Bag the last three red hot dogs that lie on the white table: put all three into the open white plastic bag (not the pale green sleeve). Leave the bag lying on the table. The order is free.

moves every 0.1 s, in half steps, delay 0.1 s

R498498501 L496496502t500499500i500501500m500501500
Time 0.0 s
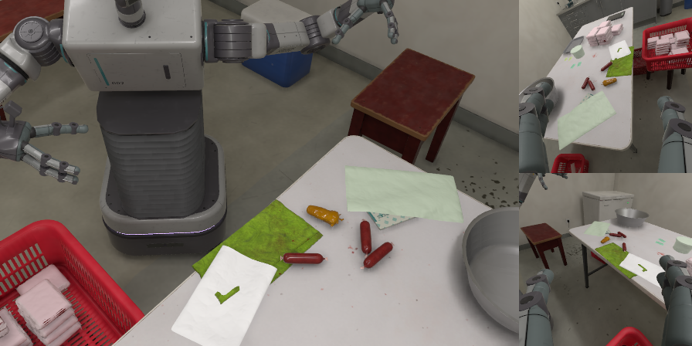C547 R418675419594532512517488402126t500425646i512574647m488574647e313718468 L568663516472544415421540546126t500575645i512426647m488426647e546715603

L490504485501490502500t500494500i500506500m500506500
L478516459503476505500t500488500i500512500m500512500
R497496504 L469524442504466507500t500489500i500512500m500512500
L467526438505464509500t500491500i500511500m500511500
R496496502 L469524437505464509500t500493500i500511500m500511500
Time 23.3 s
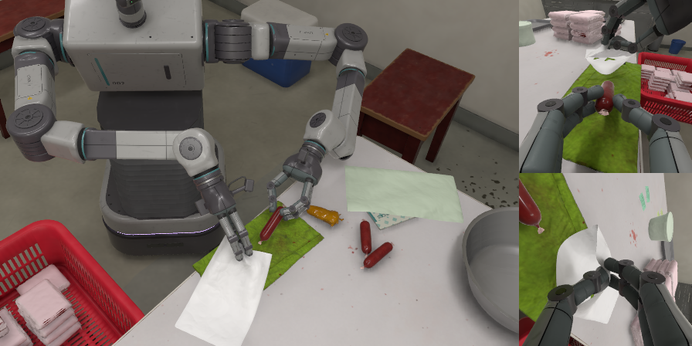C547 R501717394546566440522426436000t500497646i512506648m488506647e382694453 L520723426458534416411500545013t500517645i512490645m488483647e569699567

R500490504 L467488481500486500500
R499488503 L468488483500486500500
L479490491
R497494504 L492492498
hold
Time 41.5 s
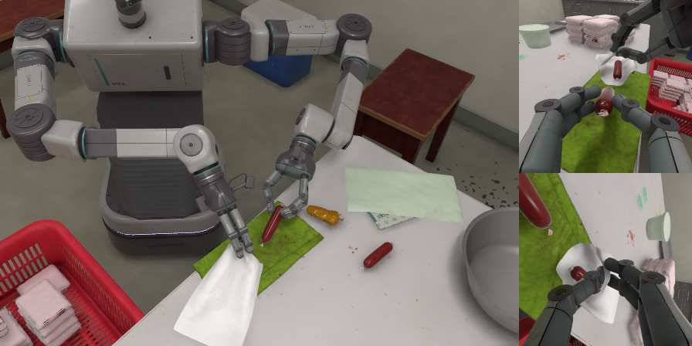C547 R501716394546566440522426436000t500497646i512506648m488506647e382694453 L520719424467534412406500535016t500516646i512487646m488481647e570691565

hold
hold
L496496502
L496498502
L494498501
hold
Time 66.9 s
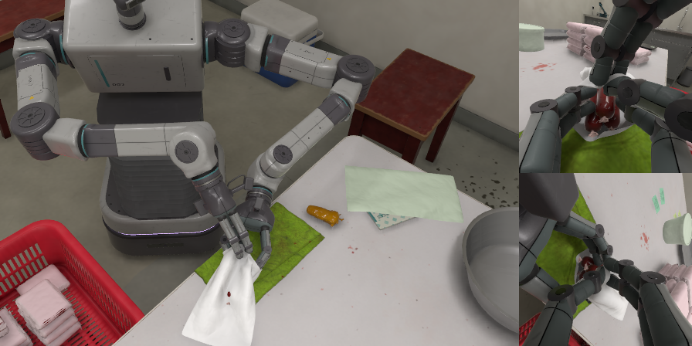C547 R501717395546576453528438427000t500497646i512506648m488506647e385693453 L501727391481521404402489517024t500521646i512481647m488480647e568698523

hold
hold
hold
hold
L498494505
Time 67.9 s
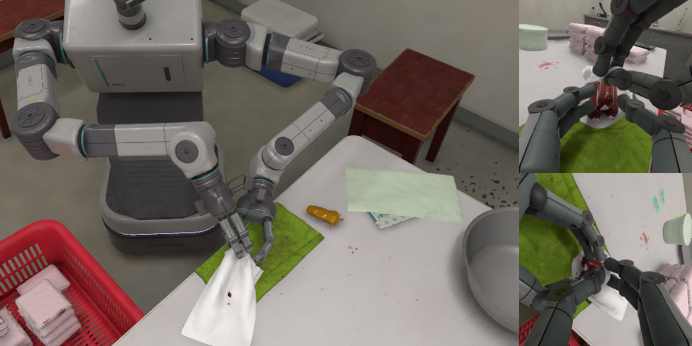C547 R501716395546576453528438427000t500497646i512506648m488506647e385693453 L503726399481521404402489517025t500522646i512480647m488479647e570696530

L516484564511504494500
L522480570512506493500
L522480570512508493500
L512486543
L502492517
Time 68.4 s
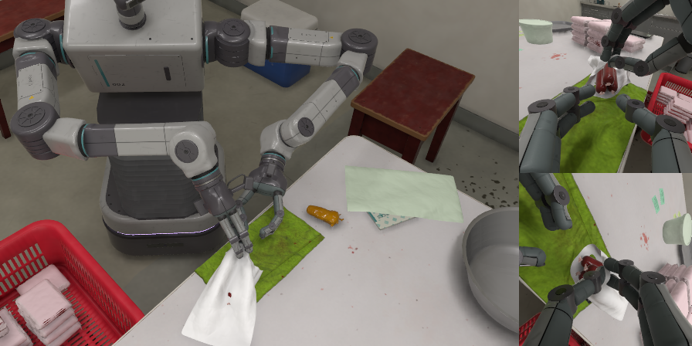C547 R501716395546575453528438427000t500497646i512506648m488506647e385693453 L508722415478531407402492521025t500522646i512479647m488480647e572690548

hold
hold
hold
hold
hold
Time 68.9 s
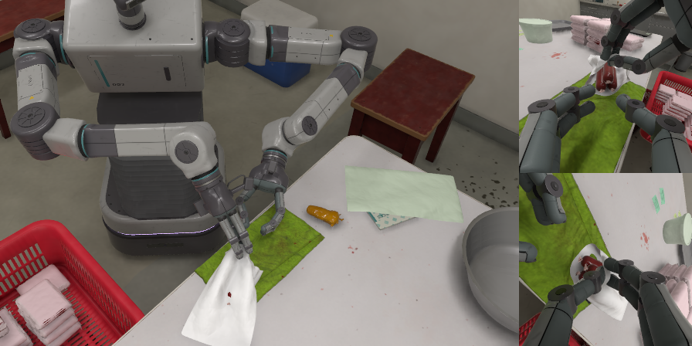C547 R501717395546576453528438427000t500497646i512506648m488506647e385693453 L508722415478531407403492521025t500522646i512479647m488480647e572690548

L500496504502500499500
R497498504498498501500 L517486518509504495500
R498500505496498502500 L533470532516508491500
R501502511495498503500 L544460540519510490500t500504500i500496500m500495500
R502506517492498502500 L555456539523510488500t500507500i500493500m500492500
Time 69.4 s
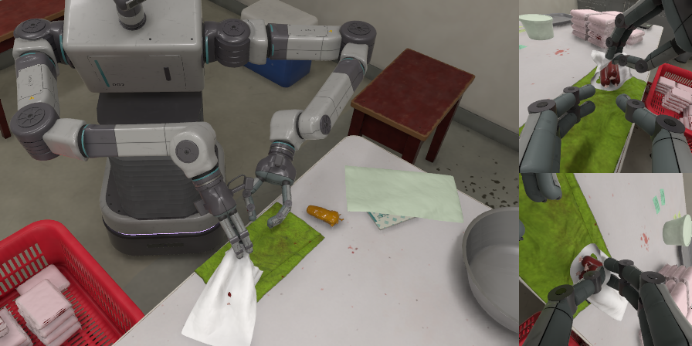C547 R501717396545575452529437428000t500497646i512506648m488506647e385694453 L514718420476541412403495524027t500523646i512479647m488479647e571688556

R504512520490496503500 L562454530526512489500i500493500
R502518521488496504500e498506501 L569452518526514489500m500496500
R504520520487494505500 L572452507523514488500
R502520517487494505500 L576450502525514487500
R500522513488496504500 L563458503521512489500
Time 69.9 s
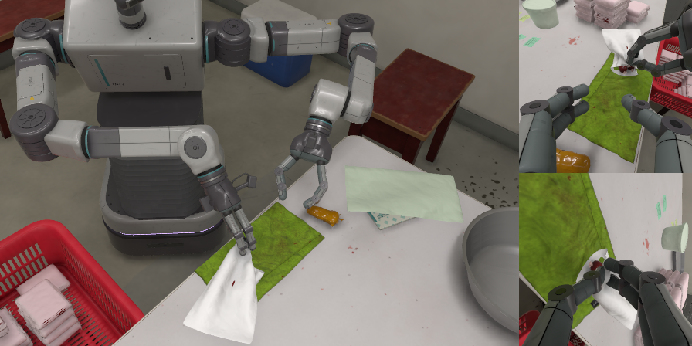C547 R503721400545572447534431436000t500497646i512506648m488506647e383695453 L531708425473560425406499533040t500529646i512472647m488472647e571687560

R500522509492498502500 L532474501512506493500
R501514506494498501500
R497504504
R497498504 L499496503
L499496503
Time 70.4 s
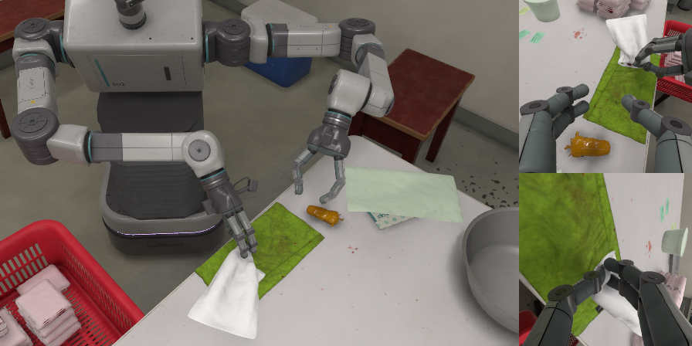C547 R503726401544569443537428441000t500497646i512506647m488506647e383697453 L538704425472567431407500537040t500529646i512472647m488472647e571687555

hold
hold
R495500496
R494502492t500515492i500488494
R495500491t500505496i500496497m500496497
Rt500488499i500511499m500510499
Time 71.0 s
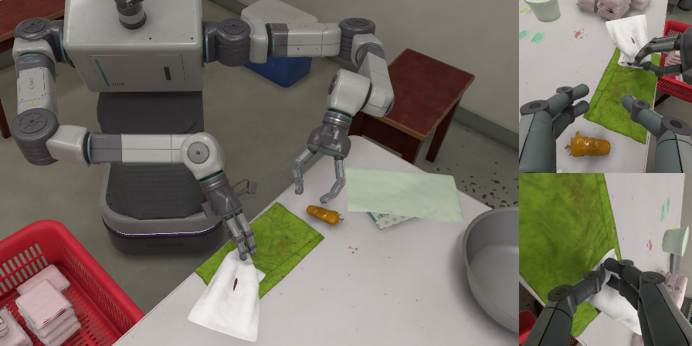C547 R503727400544569443536428441000t500497646i512506647m488507647e383698453 L538704425473567431407500537040t500529646i512472647m488472647e571687555

R499494498t500477499i500519499m500519499
R499494498t500476500i500522500m500522500
R501494497t500484500i500514500m500514500
R502494499
R500494500
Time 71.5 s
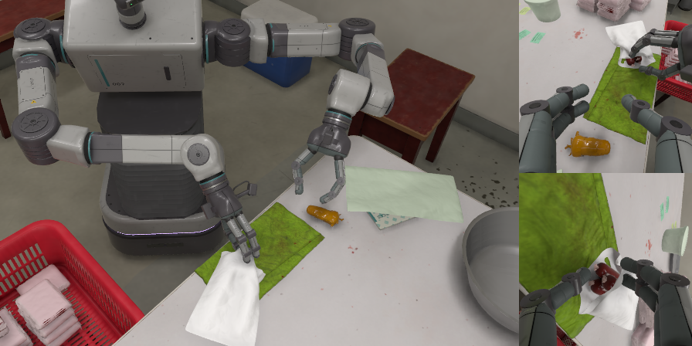C547 R503726399545569443537428441039t500472645i512527646m488527646e384698453 L538704425473567431407500537040t500529646i512472647m488472647e571687555

hold
R501496518
R501496536
R502496546e503500501
R501492547t500497500i500503500m500504500e502496499
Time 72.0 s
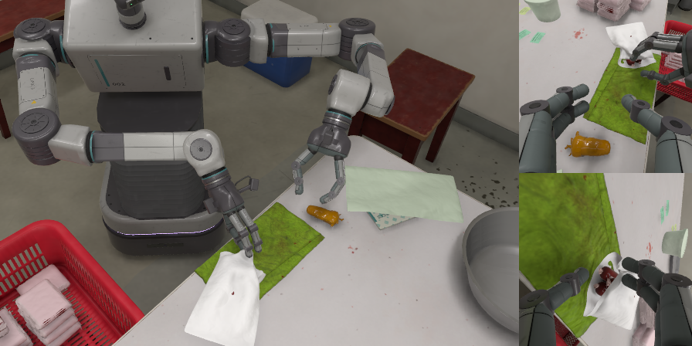C547 R504726405545569443537428441040t500471645i512528646m488528646e383698453 L538704425472567431407500537040t500529646i512472647m488472647e571687555

R497478549501502502500t500491500i500509500m500509500
R490460549505502504500t500491500i500509500m500509500
R481436544506502506500i500507500
R473422539505504509500
R472418536506506511500e508452502
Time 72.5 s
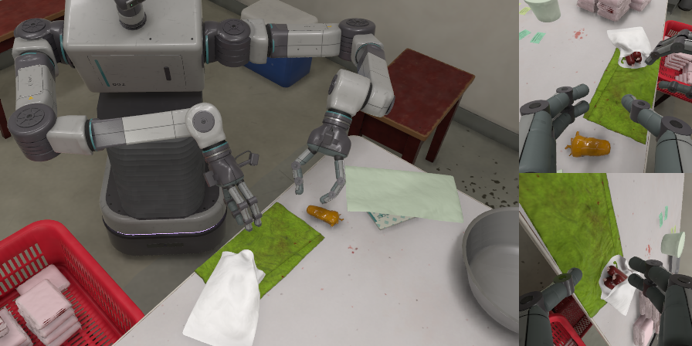C547 R501717415541572445538431438058t500462645i512537646m488537646e383694452 L538704425472567431407500537040t500529646i512472647m488472647e571687555

R474418537507504510500e509450504
R472416538507504510500e510452506
R472424533507504510500e510458506
R482452521
R493480508501502502500
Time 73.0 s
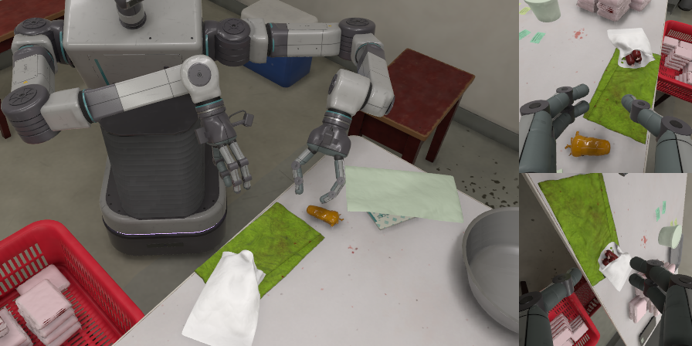C547 R494696424533579448541438433059t500461645i512538646m488537646e384680453 L538704425473567431407500537040t500529646i512472647m488472647e571687555

hold
R498496501
hold
hold
hold
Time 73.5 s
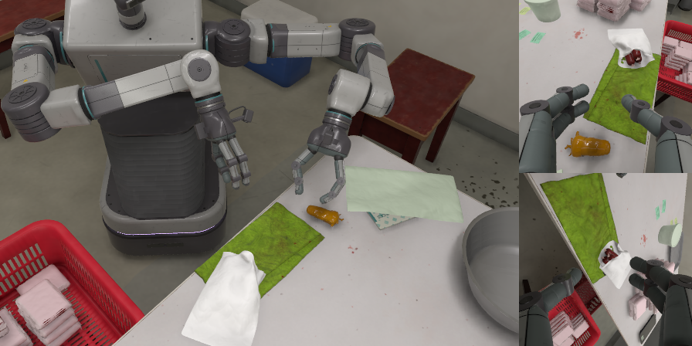C547 R494696424532579447541438433059t500461645i512538646m488537646e384680453 L538704425473567431407500537040t500529646i512472647m488472647e571687555

hold
hold
hold
hold
hold
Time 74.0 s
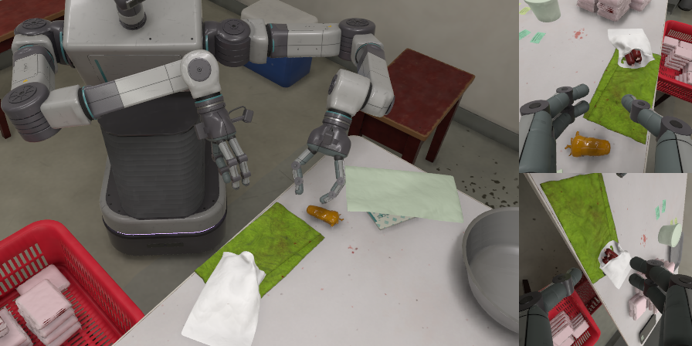C547 R494696424532579447541438433059t500461645i512538646m488537646e384680453 L538704425473567431407500537040t500529646i512472647m488472647e571687555

done
